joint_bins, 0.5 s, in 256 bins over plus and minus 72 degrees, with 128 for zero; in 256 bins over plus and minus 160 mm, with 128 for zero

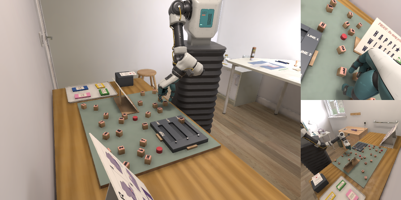R joints 19 -4 85 -40 -98 78, 465 -308 87, 0 1 -100, 10 -100 -1, 15, tips 15 26 124, 15 69 125, 6 43 74, -10 40 66, -22 39 59. Torso joints 436. Base. Camera 1378 -479 534, -89 9 -44, 9 100 2

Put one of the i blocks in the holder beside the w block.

115 133 143 131 119 135 41 128 128 128 128 128 128 128 128 128 128 128 128 128 128 128 128 128 128 128
